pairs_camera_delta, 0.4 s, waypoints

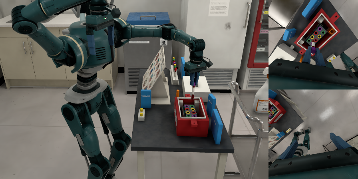R -119 -161 988, 2 89 46, -48 41 -77, 110. L 320 -37 1421, 2 89 46, -90 21 -37, 15. Base. Camera 880, -2 -89 -46

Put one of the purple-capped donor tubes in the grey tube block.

R: position x=+0 y=+0 z=+0 rotation rx=+0.1 ry=+0.0 rz=+0.0 | L: position x=+3 y=+65 z=-40 rotation rx=+0.0 ry=-0.1 rz=-0.8 grip=-5
